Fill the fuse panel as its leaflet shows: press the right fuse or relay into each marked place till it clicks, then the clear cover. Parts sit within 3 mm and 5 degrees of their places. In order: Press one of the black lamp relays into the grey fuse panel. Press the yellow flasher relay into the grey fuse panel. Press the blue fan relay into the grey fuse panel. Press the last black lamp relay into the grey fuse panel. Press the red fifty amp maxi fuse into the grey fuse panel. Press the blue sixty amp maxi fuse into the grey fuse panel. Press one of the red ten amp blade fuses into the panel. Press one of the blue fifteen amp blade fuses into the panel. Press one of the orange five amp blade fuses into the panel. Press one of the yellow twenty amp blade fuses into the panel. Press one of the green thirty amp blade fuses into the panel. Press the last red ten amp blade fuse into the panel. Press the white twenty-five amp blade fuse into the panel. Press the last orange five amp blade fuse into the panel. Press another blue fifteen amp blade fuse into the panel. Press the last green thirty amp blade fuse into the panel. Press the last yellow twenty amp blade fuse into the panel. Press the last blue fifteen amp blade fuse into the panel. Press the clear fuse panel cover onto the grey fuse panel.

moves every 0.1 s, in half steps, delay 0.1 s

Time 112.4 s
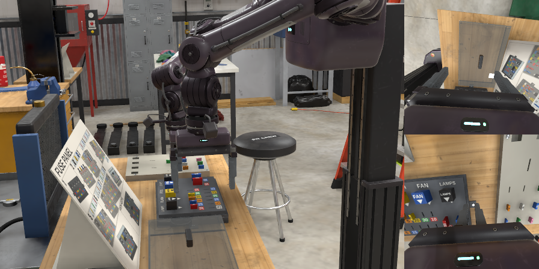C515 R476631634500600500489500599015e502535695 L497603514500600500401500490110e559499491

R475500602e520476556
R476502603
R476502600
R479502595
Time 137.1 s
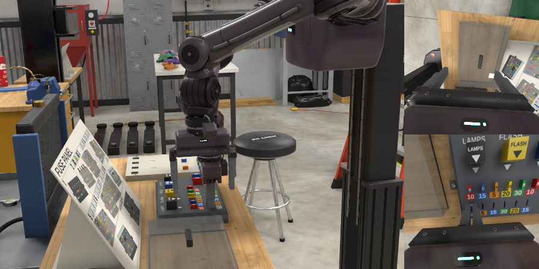C515 R500636569500600500490500599005e508542639 L497603514500600500401500490110e559499491

R503496502500500500510
hold
hold
hold
hold
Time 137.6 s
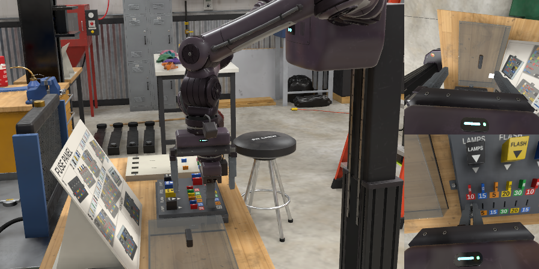C515 R501636569500600501490499599013e508542638 L497602514500600500401500490110e559499491

hold
R500492503
R500476503
R497470520
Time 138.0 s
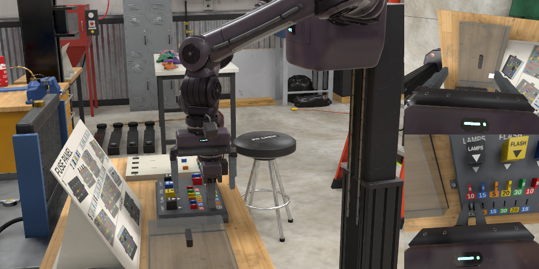C515 R501635569500600501490499599015e507542639 L497602514500600500401500490110e559499491

R491476551
R484484579
R479490595
R479496603
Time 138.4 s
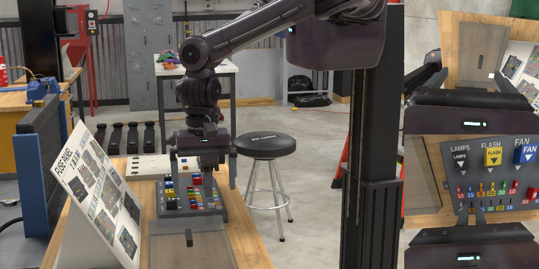C515 R498630579500600500490499599015e503541650 L497603514500600500401500490110e559499491

R479496603e485492595
R480496601e489486593
R479498600500500500500e497486592
R479498603e506486590
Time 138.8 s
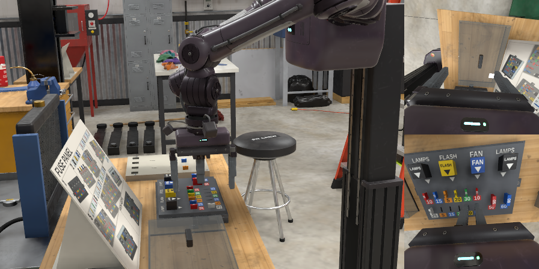C515 R493629601500600500490500599015e499540672 L497602515500600500401500490110e559499491

R478498604e512484590
R478502604e515482585
R478504604
R477504601
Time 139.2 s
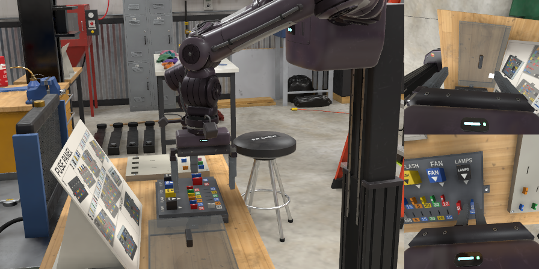C515 R488629624500600500490500599015e502536692 L497603514500600500401500490110e559499491

R480506601
R480510598
R480512591
R485514572
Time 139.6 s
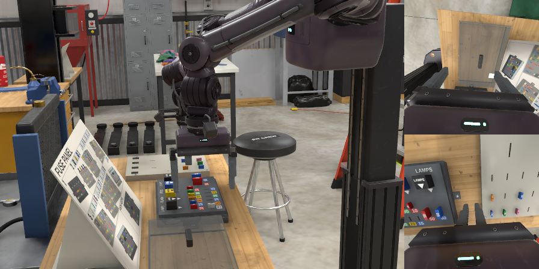C515 R483631646500600500490500599015e509532709 L497602514500600500401500490110e559499491

R491516548e509490517
R496514525
R498506509
hold
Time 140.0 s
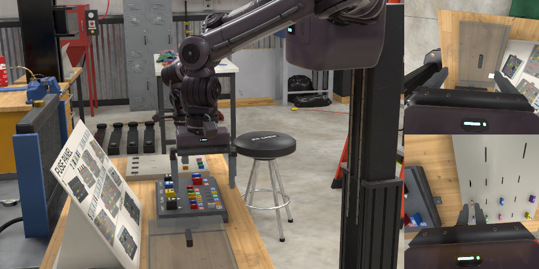C515 R480634658500600500490500599015e513530715 L497602515500600500401500490110e559499491

hold
hold
hold
R503510500
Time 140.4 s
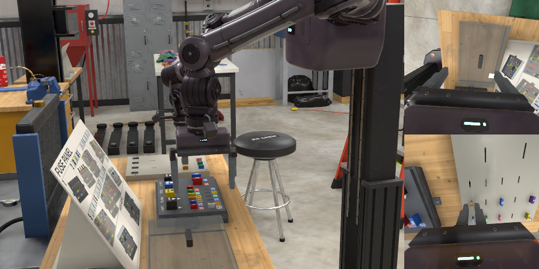C515 R480635658500600500490500599015e513530715 L497602514500600500401500490110e559499491

R503520500
R502520501
R502516501
R504510501
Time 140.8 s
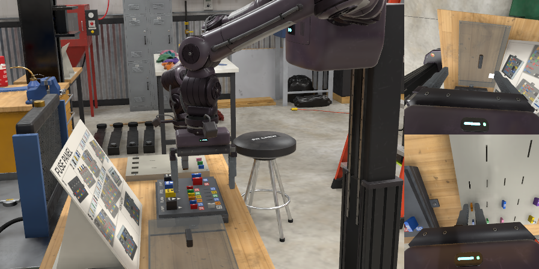C515 R480638658500600500490500599015e513531714 L497602514500600500401500490110e559499491

hold
hold
R500498500500500500486
R500498500
hold
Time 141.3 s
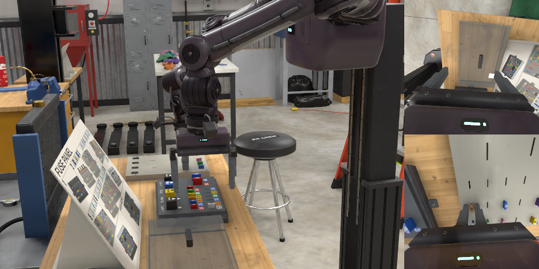C515 R481639658500600500490500599015e513532714 L497602515500600500401500490110e559499491

hold
hold
hold
R502496501
R502482501
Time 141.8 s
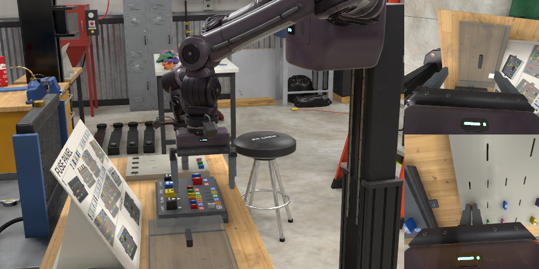C515 R480639658500600500490500599005e512532714 L497602514500600500401500490110e559499491

R504468495
R513466464
R522470429
R525472406
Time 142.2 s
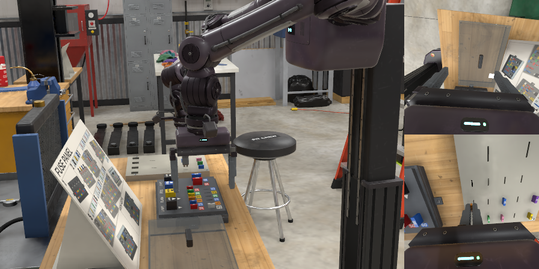C515 R481634654500600500490500599005e512531713 L497602515500600500401500490110e559499491

R525476398e461514429
R527478397e462512422
R527480397e468516417
R528486398e474518412
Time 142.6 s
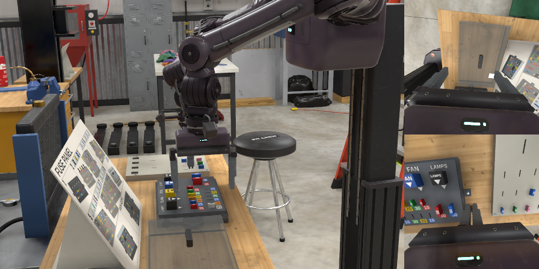C515 R487629632500600500490500599005e504534699 L497603514500600500401500490110e559499491

R528494398e479516406
R528500398e485516402
R528504398e493516401
R528506398e501514397
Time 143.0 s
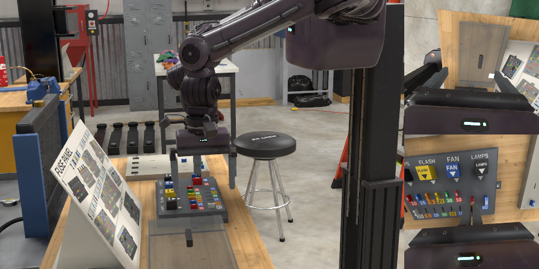C515 R492627609500600500490500599005e499538679 L497603514500600500401500490110e559499491

R528508398e508510398
R526510404
R525510416
R518514441
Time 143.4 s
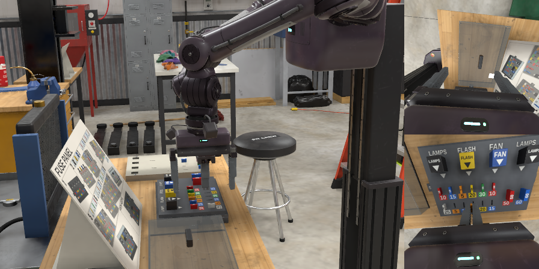C515 R498629586500600501490499599005e501541656 L497603514500600500401500490110e559499491

R510516465
R505510486
R503502500
hold
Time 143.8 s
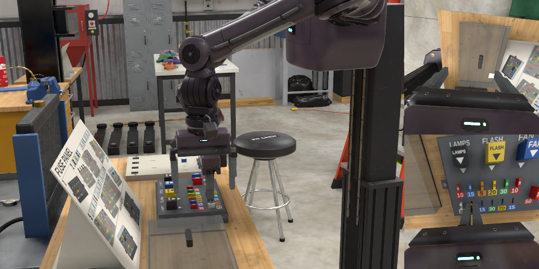C515 R500633576500600501490499599005e504542646 L497603514500600500401500490110e559499491

hold
R503502502
R503508502
R500512503
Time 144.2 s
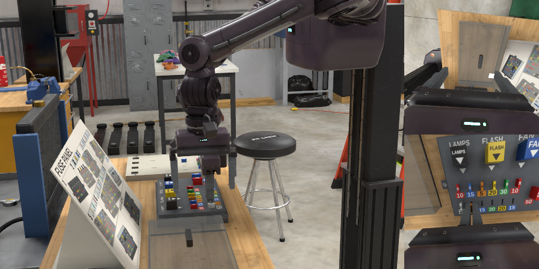C515 R500633576500600500490500599005e504542646 L497602514500600500401500490110e559499491

R500514503
R503514502
R503518502
hold
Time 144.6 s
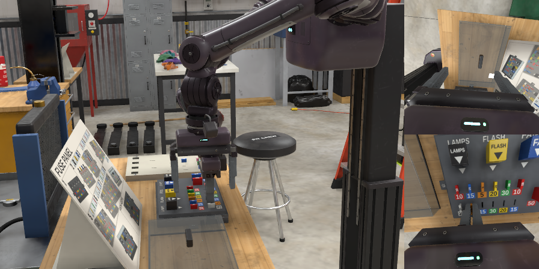C515 R500635576500600501490499599005e505543646 L497602514500600500401500490110e559499491

hold
R502502501
R502498501
R503496502
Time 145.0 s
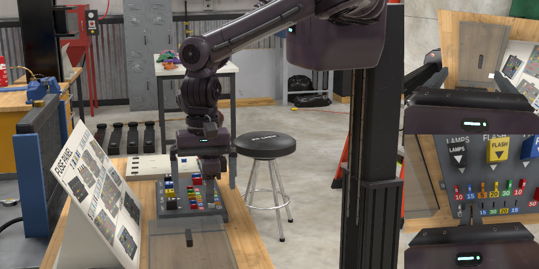C515 R500636576500600501490499599005e505543645 L497603514500600500401500490110e559499491

hold
hold
hold
R502498501500500500510
hold
